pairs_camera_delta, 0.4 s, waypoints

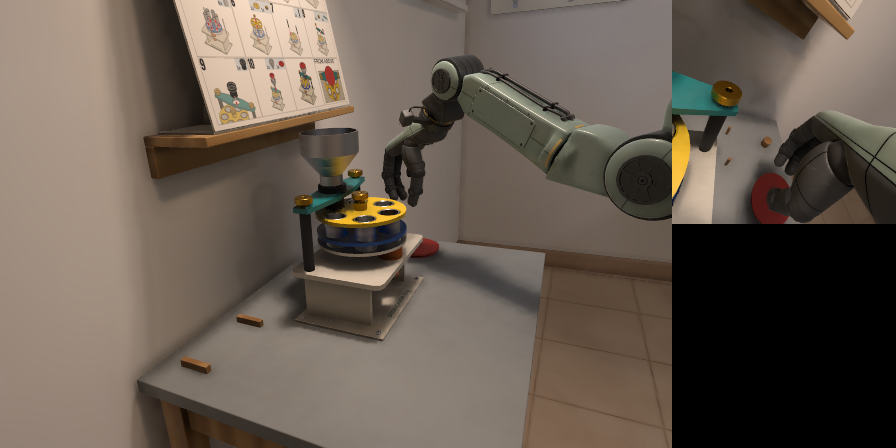R 145 -60 916, 5 94 33, -45 -27 85, 29, tips 20 32 149, 31 81 150, 8 80 150, -14 48 79. Camera 397, -6 -94 -32

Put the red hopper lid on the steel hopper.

position x=+38 y=+70 z=+80 rotation rx=-0.4 ry=-3.6 rz=-1.2 grip=+1 thumb thumb_x=+0 thumb_y=+0 thumb_z=+0 index index_x=+0 index_y=+0 index_z=+0 middle middle_x=+0 middle_y=+1 middle_z=+0 ring ring_x=+0 ring_y=+0 ring_z=+0
